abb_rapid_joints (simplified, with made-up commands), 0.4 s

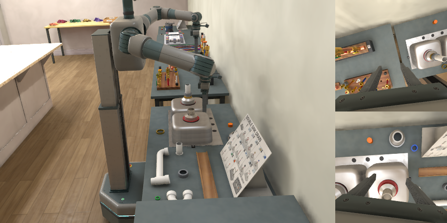R joints 78 32 -105 113 -109 75 -83, 501 -123 218, 0 0 -100, -21 -98 0, 109. L joints 117 75 -119 109 95 -85 -155, 505 500 427, 0 0 -100, -11 -99 0, 67. Torso joints 850. Base. Camera 278 -1848 984, -1 91 -42, 100 -1 -4
T_ROB_R: MoveAbsJ [77.7,32.3,-105.0,113.5,-108.7,75.0,-83.0], v10, fine, tool0;
T_ROB_R: g_MoveTo 108.7;
T_ROB_L: MoveAbsJ [117.4,75.4,-119.4,108.9,95.4,-85.1,-154.8], v10, fine, tool0;
T_ROB_L: g_MoveTo 66.6;
Set_torso [849.6];
Set_base [0.0,0.0,0.0];

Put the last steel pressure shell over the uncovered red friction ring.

T_ROB_R: MoveAbsJ [75.9,29.6,-104.1,91.3,-103.8,69.8,-102.8], v300, fine, tool0;
T_ROB_L: MoveAbsJ [117.4,75.5,-119.4,109.0,95.4,-85.1,-154.8], v10, fine, tool0;
Set_base [0.0,-0.2,0.0];
